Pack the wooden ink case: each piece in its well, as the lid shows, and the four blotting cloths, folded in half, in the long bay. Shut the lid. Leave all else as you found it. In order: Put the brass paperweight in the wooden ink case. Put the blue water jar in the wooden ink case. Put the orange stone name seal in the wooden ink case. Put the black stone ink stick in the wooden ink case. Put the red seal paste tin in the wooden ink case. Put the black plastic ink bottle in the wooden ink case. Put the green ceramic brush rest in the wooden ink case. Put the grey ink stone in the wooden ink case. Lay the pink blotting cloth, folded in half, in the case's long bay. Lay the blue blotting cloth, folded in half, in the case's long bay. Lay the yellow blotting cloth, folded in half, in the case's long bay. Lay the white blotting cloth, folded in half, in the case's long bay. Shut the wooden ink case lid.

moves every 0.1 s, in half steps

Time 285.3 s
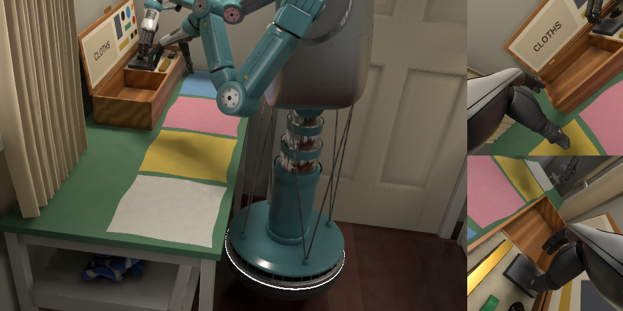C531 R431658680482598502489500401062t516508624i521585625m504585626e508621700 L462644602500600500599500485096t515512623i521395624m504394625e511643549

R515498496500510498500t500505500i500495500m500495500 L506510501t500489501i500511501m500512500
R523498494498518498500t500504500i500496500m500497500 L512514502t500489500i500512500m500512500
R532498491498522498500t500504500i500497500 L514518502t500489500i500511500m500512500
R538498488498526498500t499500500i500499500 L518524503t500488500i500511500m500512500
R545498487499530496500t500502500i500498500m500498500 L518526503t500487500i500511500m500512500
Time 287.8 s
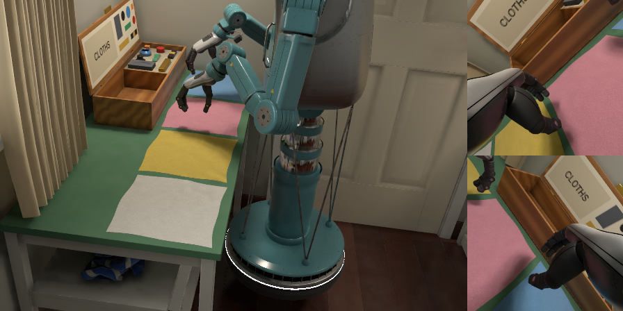C531 R483668661499600502401499484050t515514625i521579625m504579626e568651691 L481678605500600500599500485050t515485624i521421625m504421625e538649538

R534538479496530499500e545500485 L512532504
R529546480496526499500e540498492 L512532504
R523558485498520498500e536496489 L510530504
R516564486500516498500e532496487 L510530504
R512560490500514500500e518496499 L510524502
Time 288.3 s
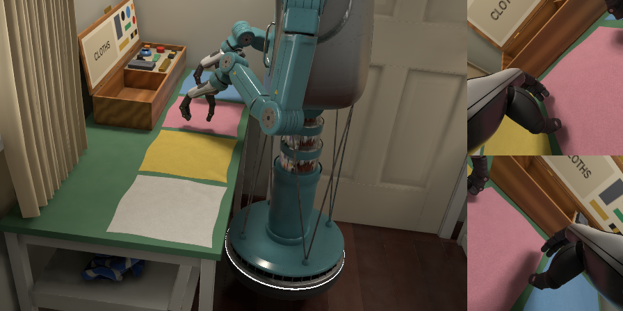C531 R490680656501600500400501507050t515514625i521579625m504579626e578651687 L483687606500600500599500486050t515485624i521421625m504421625e541649538

R509550491500510500500e509498509 L508520503
R505534497500506500500e505500507 L504514503
R503520496500504500500e504500501 L502508502
R502510498 L502504500
hold
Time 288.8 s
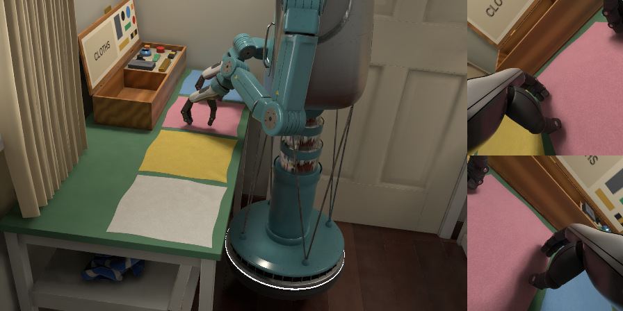C531 R492690655500600500401500514050t515514625i521579625m504579626e579650688 L485691607500600500599500486050t515485624i521421625m504421625e542650538

R500500500
hold
hold
R498504500 L500502500
R498510500 L500508500
R498512500 L500510500
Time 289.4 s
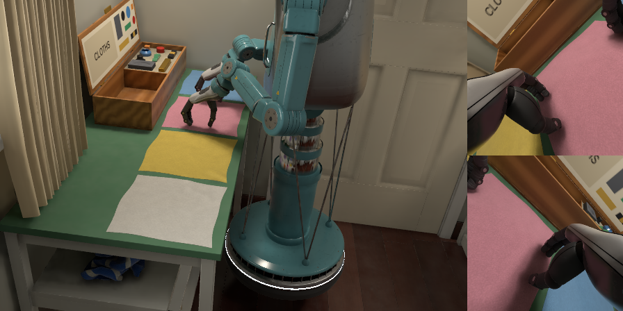C531 R492692655501600500401501514050t515514625i521579625m504579626e579650688 L485692607500600500599500486050t515485624i521421625m504421625e542650538

R500510500 L500508500
R500508500 L500506500
R500506500 L500506500
R500506500m500501500 L500508500
R500508500 L500508500
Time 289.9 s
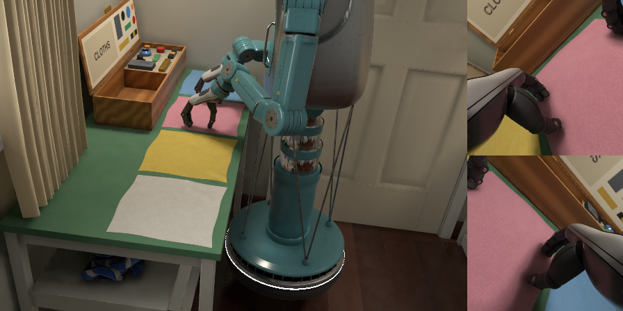C531 R492693655500600500401500514050t515514625i521579625m504578625e579650688 L485693607500600500599500486049t515486624i521421625m504421625e543650538

hold
Li500499500
Lm500499501
Rm500502501
Lt500500501
hold
Rm500503501 Lm500498501
Rt500504500i500496500m500497501 Lt500496500i500504500m500503500
Rt500505500i500495500m500496500 Lt500495500i500505500m500505500
R502506500i500495500m500495500 L502506498
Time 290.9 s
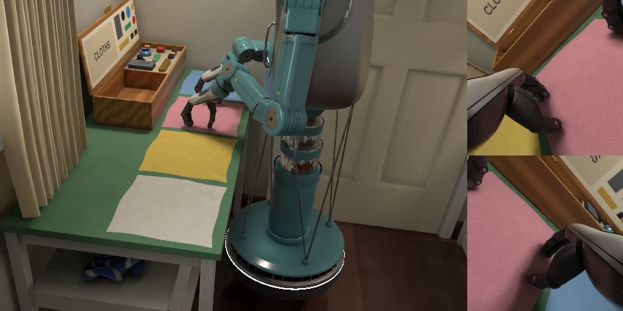C531 R491693655500600500401500514047t515515625i521576625m504577625e579650688 L485693607500600500599500486047t515485625i521424625m504422625e543650538

Rt500505500i500495500m500495500 Li500505500m500505500
R502506500i500495500 Lt500494500i500505500m501500500
Rt500505500i500495500m500495500 Li500505500m500499500
Rt500505500i500495500m500500499 Li500505500
Rt500506500i500495500 Lt500493499i500505500
